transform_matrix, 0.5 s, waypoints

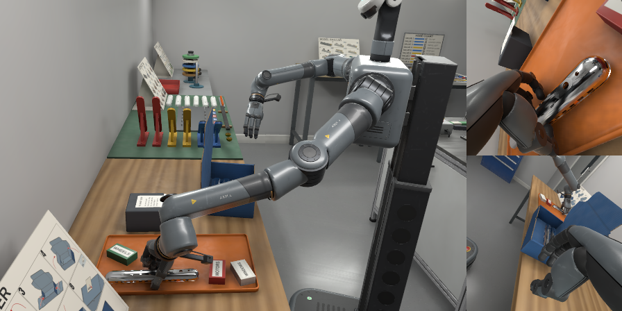R 469 -216 154, 0 15 -99, -3 99 15, 35, tips 17 21 124, 26 72 125, 6 72 124, -15 72 121. L 557 592 5, 33 16 -93, -48 88 -2, 26, tips 17 -16 107, 27 -75 106, 6 -44 74, -13 -40 66. Base. Camera 174 1364 693, 22 -90 -37, -97 -26 5
right matrix: -0.999 -0.032 0.004 0.469 -0.031 0.989 0.146 -0.216 -0.009 0.146 -0.989 0.154; gripper: 0.035; thumb: 0.017 0.021 0.124; index: 0.026 0.072 0.125; middle: 0.006 0.072 0.124; ring: -0.015 0.072 0.121
left matrix: -0.814 -0.477 0.332 0.557 -0.449 0.879 0.162 0.592 -0.369 -0.017 -0.929 0.005; gripper: 0.026; thumb: 0.017 -0.016 0.107; index: 0.027 -0.075 0.106; middle: 0.006 -0.044 0.074; ring: -0.013 -0.040 0.066
base: 0.000 0.000 0.000

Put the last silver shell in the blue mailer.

right matrix: -1.000 -0.030 0.003 0.471 -0.029 0.989 0.143 -0.214 -0.007 0.142 -0.990 0.153
left matrix: -0.815 -0.480 0.326 0.557 -0.449 0.877 0.170 0.595 -0.367 -0.008 -0.930 -0.006; gripper: 0.023; thumb: 0.017 -0.017 0.107; index: 0.026 -0.070 0.109; middle: 0.006 -0.043 0.075
base: 0.000 0.000 -0.001
